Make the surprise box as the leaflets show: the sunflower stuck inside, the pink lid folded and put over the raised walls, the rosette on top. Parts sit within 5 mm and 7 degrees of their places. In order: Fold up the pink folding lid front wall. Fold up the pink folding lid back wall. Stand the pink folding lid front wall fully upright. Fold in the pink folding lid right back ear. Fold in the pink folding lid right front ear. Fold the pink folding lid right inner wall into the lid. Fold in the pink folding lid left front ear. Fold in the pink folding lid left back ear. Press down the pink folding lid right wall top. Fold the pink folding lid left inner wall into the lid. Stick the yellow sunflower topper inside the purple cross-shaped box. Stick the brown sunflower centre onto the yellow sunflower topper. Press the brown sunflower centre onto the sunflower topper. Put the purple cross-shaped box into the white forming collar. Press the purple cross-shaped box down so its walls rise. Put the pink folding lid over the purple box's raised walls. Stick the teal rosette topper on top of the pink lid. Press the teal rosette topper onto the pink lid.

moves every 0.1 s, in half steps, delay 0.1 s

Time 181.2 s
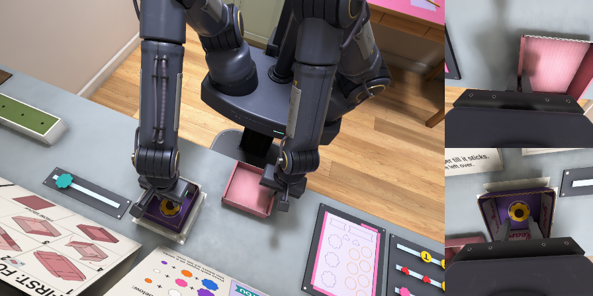C559 R481667310500600500408500538036e485552362 L555678320500600500406500535006e549552357

R504436510494498487500 L500458500
R507458523490500471500 L500460500e502488538
R507478532485502460500 L501460501e495492542
R509488535481500455500 L500460503e498492540
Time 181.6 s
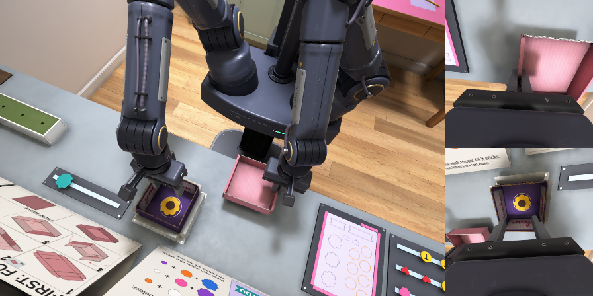C559 R482655314519598493409520537056e476545377 L555668320500600500406500535006e550547367

R511490536480500454500 L499460501e496496541
R511490536481500452500 L497460503e493500544
R508488536483500454500 L491462505e494500541
R509488537481500452500 L483462505e491504543
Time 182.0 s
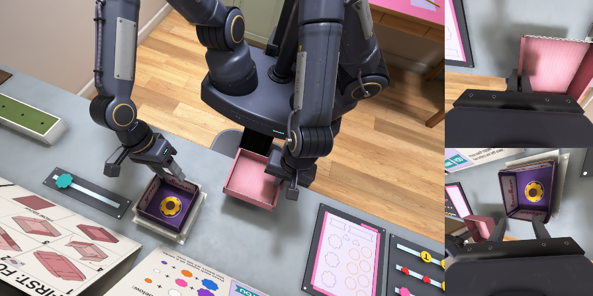C559 R484652322551583480423555532056e460549389 L554659320500600500406500535006e550546377

R509486537480500454500 L473466508500502500500e485514546
R508486539480500454500 L465472512e485514543
R508486539481500452500 L461478513e481518541
R506484537481500452500 L460482515500502500500e478524538
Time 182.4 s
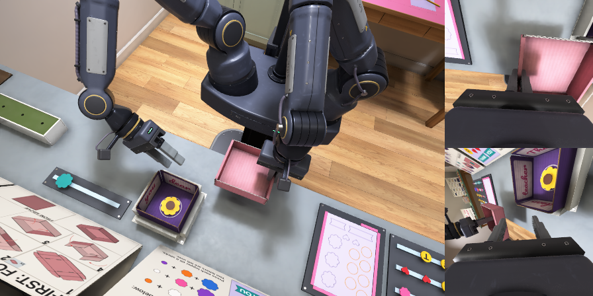C559 R485650330577556469448583521056e448557399 L546653323500600500406501535006e546550387

R505484539480500454500 L457486515e484522533
R503482540480500454500 L455486516e490516528
R503482540481500455500 L455486516e486520529
R505482536481500455500 L455486513500502503500e480528531
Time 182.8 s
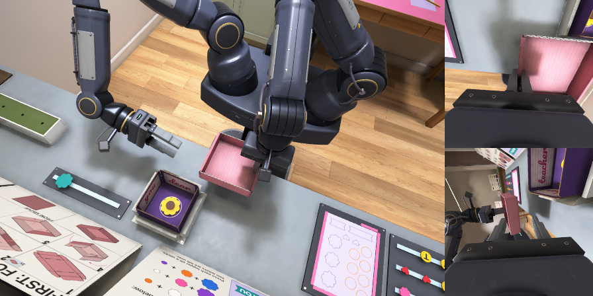C559 R485646338590521463481598508056e437570405 L536650326501600500407501536006e543554394

R516488524486500464500 L457486515e486524526
R528492510491500475500 L460486515500502500500
R524494503 L475492509
hold
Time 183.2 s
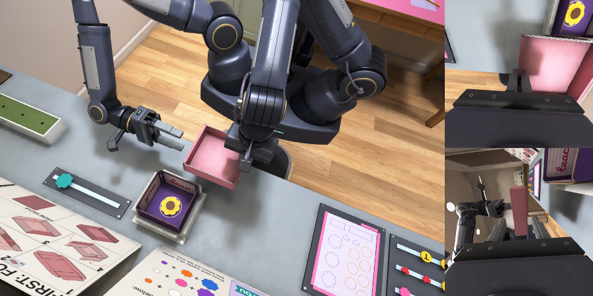C559 R489644341592500462500600500056e433578407 L528648328501600500407501538006e541558399

hold
hold
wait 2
L506498500
R504498502
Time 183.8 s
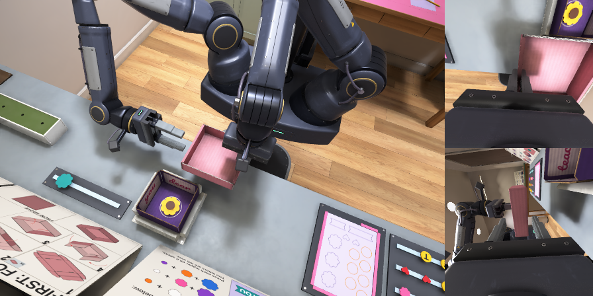C559 R489644341592500462500600501056e433579407 L528648328500600500407501538006e541558399

L506498500
hold
R503500500
hold
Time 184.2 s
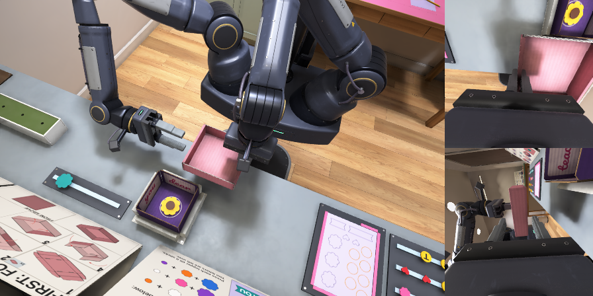C559 R489644341592501462500600501056e433579407 L528647328500600500407501538006e541558399

R513500496499498499500
R530502492
R539502487
R533500489
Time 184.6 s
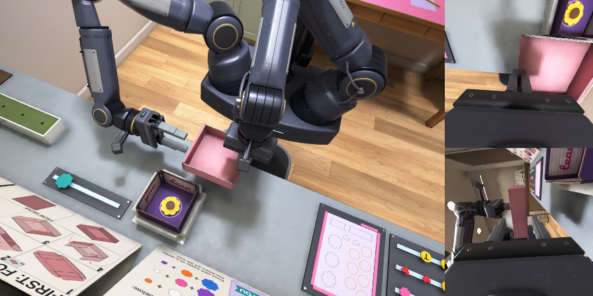C559 R493645340593500463501600500056e433580405 L528647328500600500407501538006e541558399

R522498494
R511498498
hold
hold
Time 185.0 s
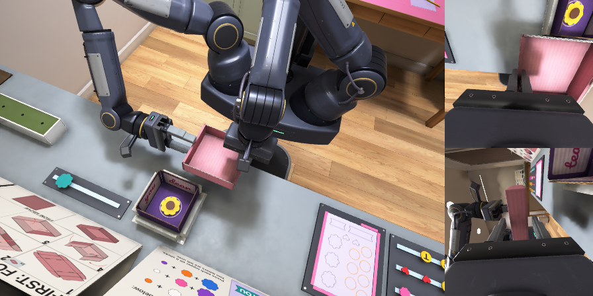C559 R497645338593500463501600500056e433581404 L528647328500600500407501538006e541558399

hold
R501498501499500501477
hold
R503498503500500500500
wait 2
R503500500
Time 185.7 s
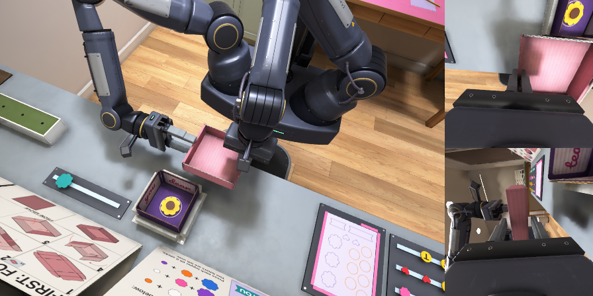C559 R497645338593500463500600500039e433580404 L528647328500600500407501538006e541558399

hold
hold
R503498500500500500493
hold
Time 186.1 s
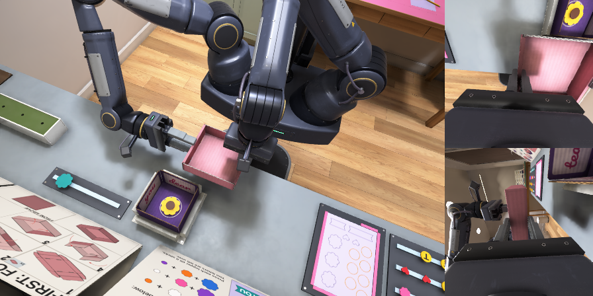C559 R497645338593500463500600500038e433581404 L528647328501600500407501538006e541558399

R503498500500500500504
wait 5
L501500501500502500518
hold
hold
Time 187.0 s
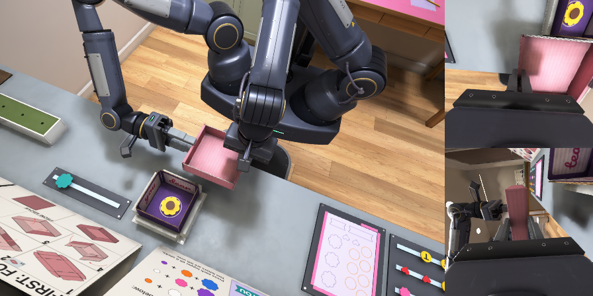C559 R497645338593500463500600500038e433581404 L528648328501600500407501538006e541558399

hold
hold
hold
L503480500e500502508
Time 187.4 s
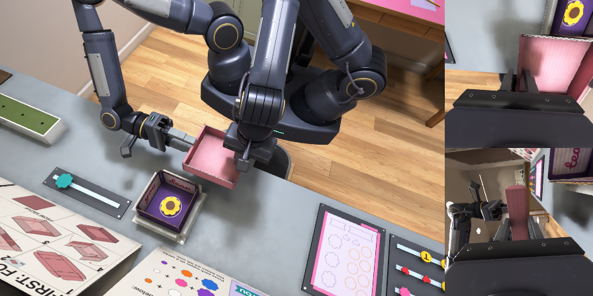C559 R497645338593500463500600500038e433581404 L528648328501600500408501538024e541558399

L503450500e502504520
L503440489501500504500e507494502
L506456465504500510500
R496496498514500495500 L510476442506500516500
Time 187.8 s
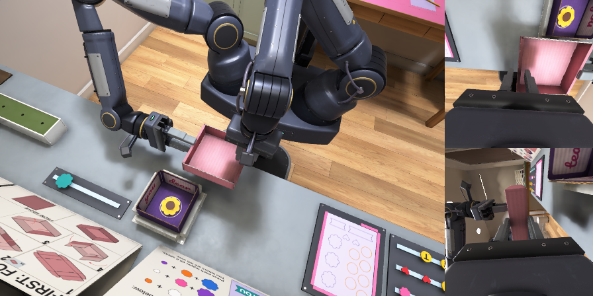C559 R497645338593500463500600500038e433581404 L528637324497600501408497538024e542556397

R483494496539500484500 L511490431508500517500
R475492499557500476500 L510498427508500517500
R472492498567500473500 L508500428506500519500
R473492497572500470500 L509498444505500514500
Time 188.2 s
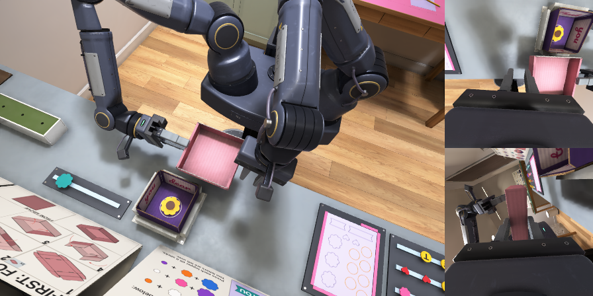C559 R491644337593499463516591538038e435577401 L530637309484598507409482538024e544552378

R473494497575500470500 L506498473502500509500
R471492494580500469500
R468492486581500468500
R465494475584500465500
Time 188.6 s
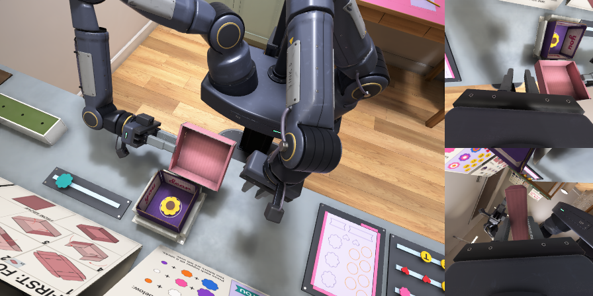C559 R484642335593500462533548581038e437574396 L530636305480598508410479538024e545551374

R466498474584500465500
R466500474587500465500
R466500474587500465500
R465498475587500465500
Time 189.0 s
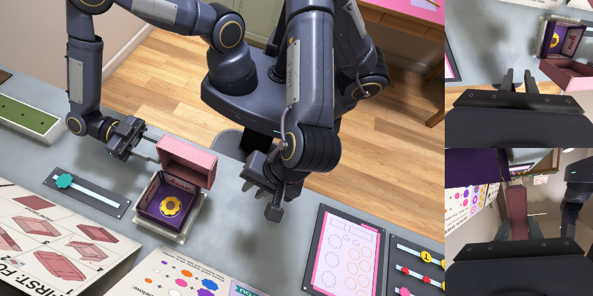C559 R476642329593500463536480591038e439575388 L530636305480598508410479538024e545551374

R465500475584500465500
R470504473583502466500
R479514468581500468500
R488520465577500469500
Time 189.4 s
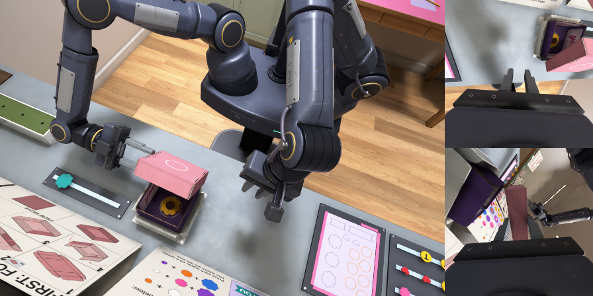C559 R469644323593500463524423560038e441579381 L530636305480598508410479538024e545551374

R489522464575500470500
R489522470571500471500
R493522477567502473500
R498522486548502481500
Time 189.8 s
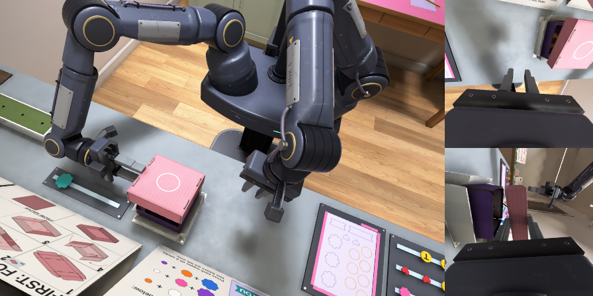C559 R466649316593499462503401511038e442586374 L530636305480598508410479538024e545551374

R500526494523500493500
R503520500
hold
hold
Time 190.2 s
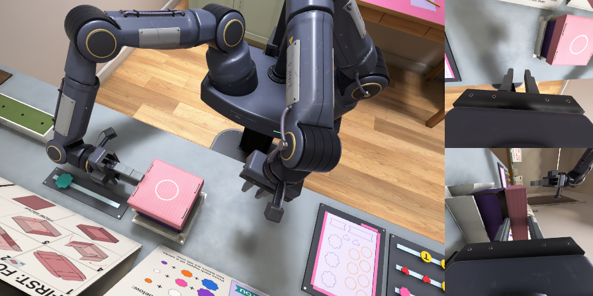C559 R466653315593500462500400500038e442590372 L530636305480598508410479538024e545551374

R503498500
hold
R501502501
R500506503
R498510504
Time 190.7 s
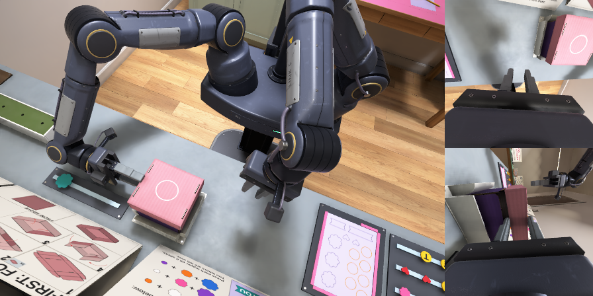C559 R466654315593500462500400500038e442591372 L530636305480598508410479538024e545551374

R500516503
R501520501
R501522501
R501522501
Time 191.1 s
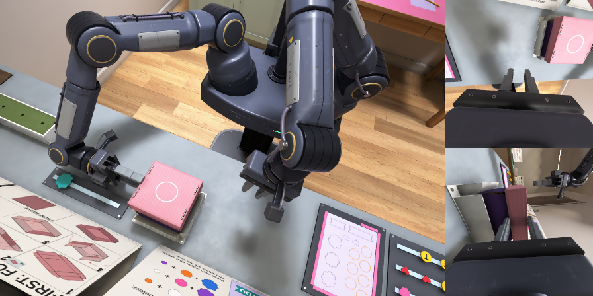C559 R465658315593500463500400500038e441595371 L530636305480598508410479538024e545551374

R503524503
R503518500
R503508500
hold
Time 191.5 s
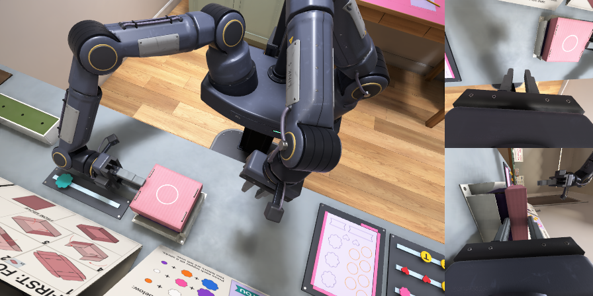C559 R465663316593500462500400500038e441598371 L530636305480598508410479538024e545551374

hold
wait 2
R501496501
hold
hold
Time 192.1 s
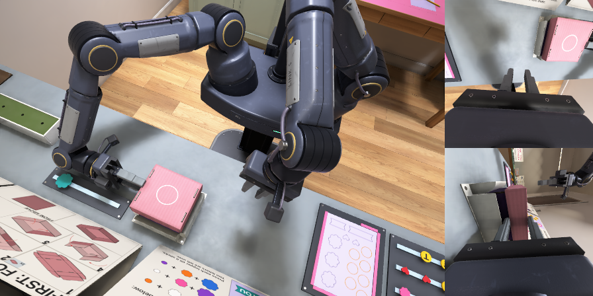C559 R465663316593500462500400500038e441598371 L530636305480598508410479538024e545551374

hold
R503498500500500500510
R503498500500500500506
hold
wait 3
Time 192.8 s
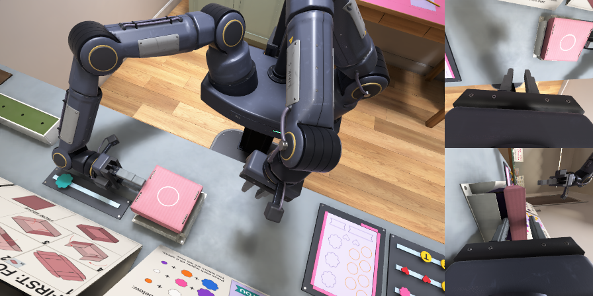C559 R465663316593500462500400500044e441598371 L530636305480598508410479538024e545551374

R500498503
R496498504
R493498507
R490498507
R482494510498498504500
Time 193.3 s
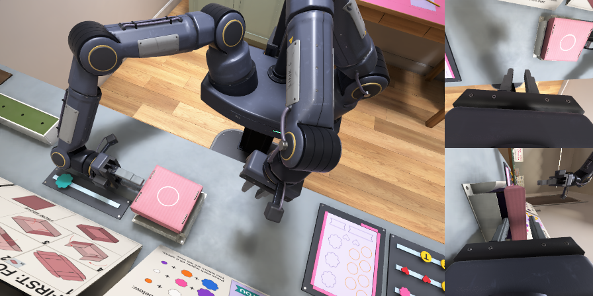C559 R464663316593500462500400500044e440599372 L530636305480598508410479538024e545551374

R468488518495494510500
R461480522492484521500
R462470523485472535500
R463468522482466543500
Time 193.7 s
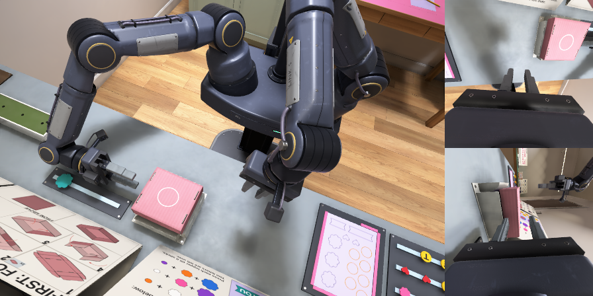C559 R457660319594506468508400504044e440597373 L530636305480598508410479538024e545551374

R461478519482466546500
R457490515482466546500
R451502511481466544500
R449510508481464544500
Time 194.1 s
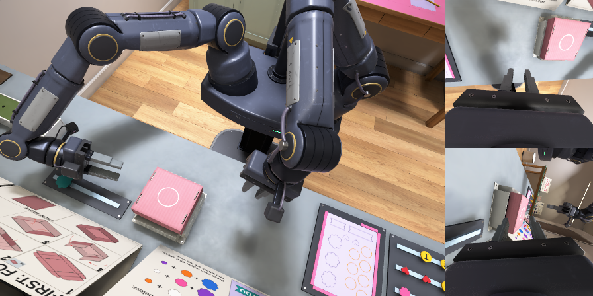C559 R448656323593536489537410523044e443590370 L530636305480598508410479538024e545551374

R447512507482464546500
R446512506482466546500
R444512507480466547500
R443512505480466547500
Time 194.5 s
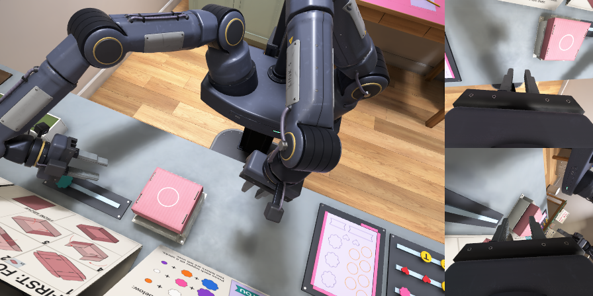C559 R434659325573568506557435551044e447586367 L530636305480598508410479538024e545551374

R442510504480466547500
R439510504482464546500
R439508504482464546500
R439506501482466546500
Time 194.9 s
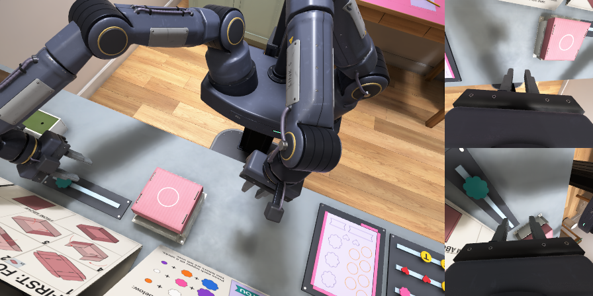C559 R420662326542590510557465574044e452578366 L530636305480598508410479538024e545551374

R441506500481468544500
R443510500482468543500
R453518499484472539500
R469534498489482526500
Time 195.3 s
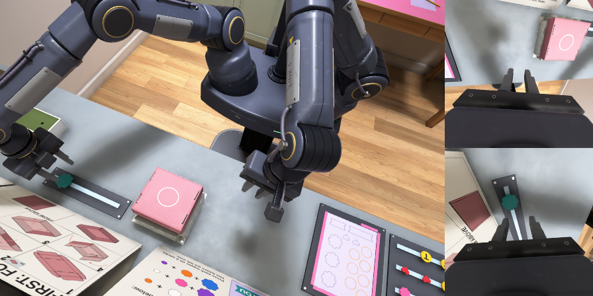C559 R407665325509600503543493590044e456569368 L530636305480598508410479538024e545551374

R484550501495492512500
R496546501498498504500
R501522501
hold
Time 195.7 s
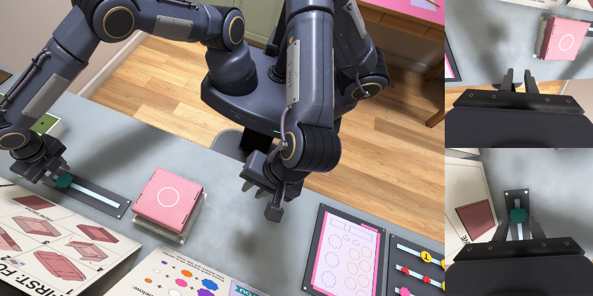C559 R403674325500600500538500593044e455572367 L530636305480598508410479538024e545551374

hold
R503496500
hold
R503498500500500500515
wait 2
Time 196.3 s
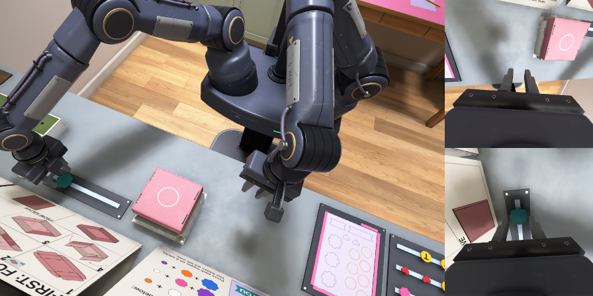C559 R403674325500600500538500593044e455572367 L530636305480598508410479538024e545551374

hold
hold
hold
R501500501
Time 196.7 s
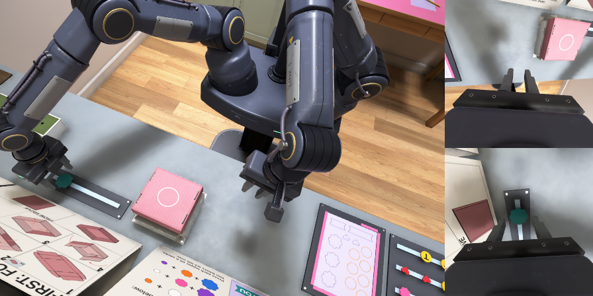C559 R403674325500600500538500593059e455572367 L530636305480598508410479538024e545551374

R503512500
R501526499
R501526499
R503520500
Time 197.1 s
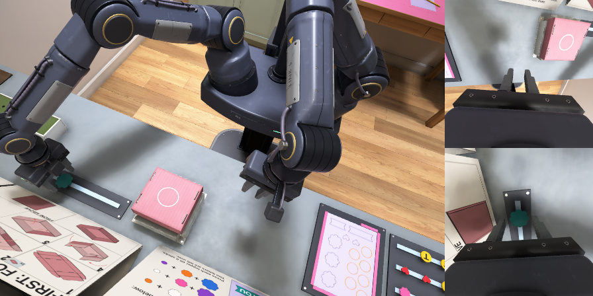C559 R403679325500600500538500592059e454576366 L530636305480598508410479538024e545551374

R503508500
hold
hold
R501498501500500500481
hold
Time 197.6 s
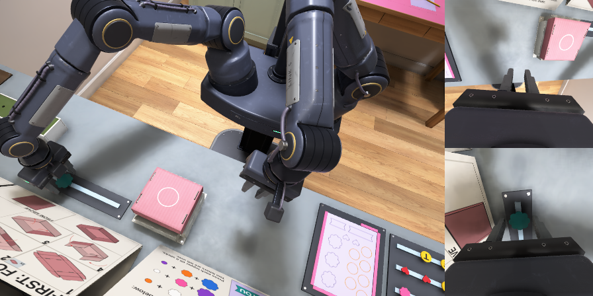C559 R403680325500600500538500592059e453576365 L530636305480598508410479538024e545551374

hold
hold
hold
hold
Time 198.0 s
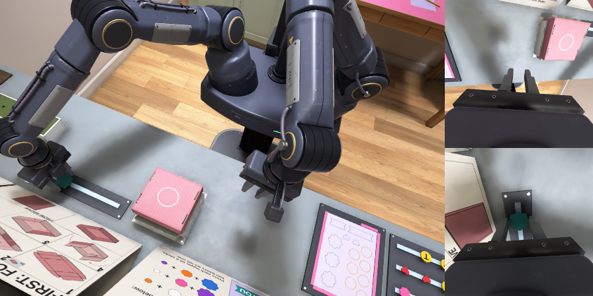C559 R403680325500600500538500592045e453577365 L530636305480598508410479538024e545551374

R504490502500500500494
R504454502
R503414500
R501396501
R507396502
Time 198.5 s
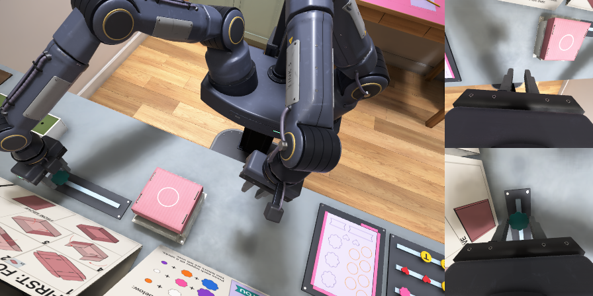C559 R403668325500600500538500592045e456568369 L530636305480598508410479538024e545551374

R531414496
R560436489
R583464485
R594488483
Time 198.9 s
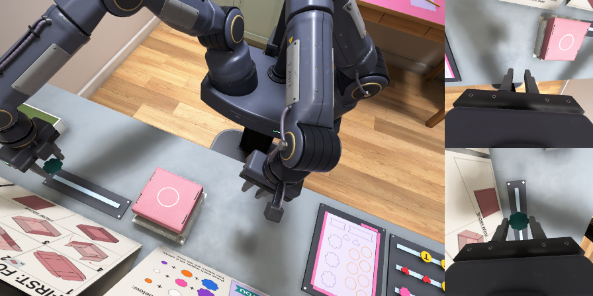C559 R410652323500600500538500593045e462559371 L530636305480598508410479538024e545551374

R599498481
R605500479
R603498480
R602498482
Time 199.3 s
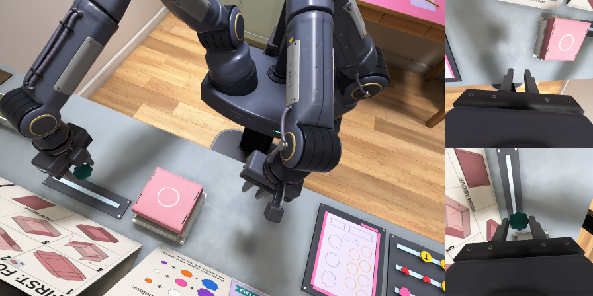C559 R434651318500600500538500592045e475550371 L530636305480598508410479538024e545551374

R604498482
R604498482
R603498480
R603498480
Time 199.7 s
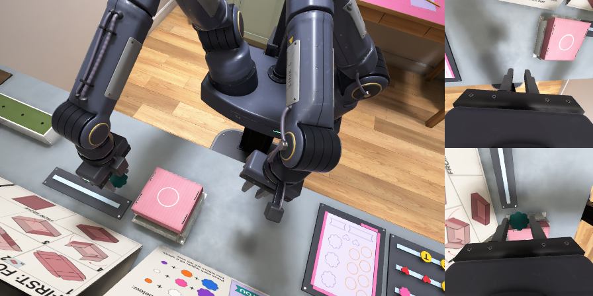C559 R456651314500600500538500592045e486545371 L530636305480598508410479538024e545551374

R602498482
R597500483
R572516487
R546528491500500500500
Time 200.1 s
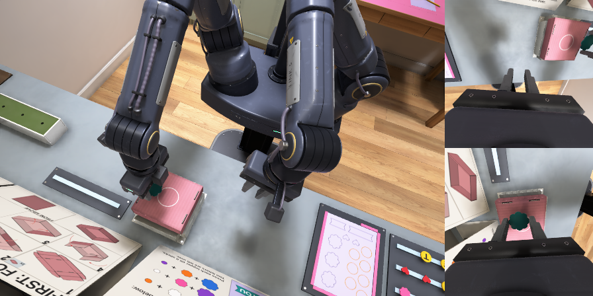C559 R477652310500600500538500593045e495544368 L530636305480598508410479538024e545551374

R520520498
R507506502
hold
hold
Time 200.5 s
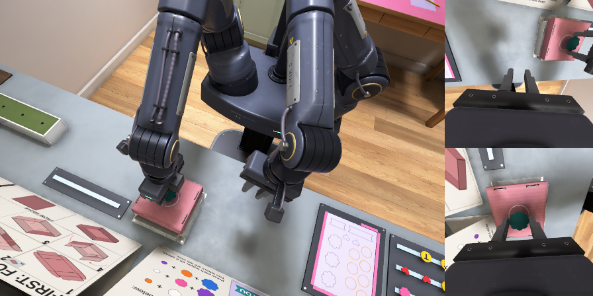C559 R481655309500600500538500592045e496545366 L530636305480598508410479538024e545551374

R501514501
R500528503
R500526503
R501516501
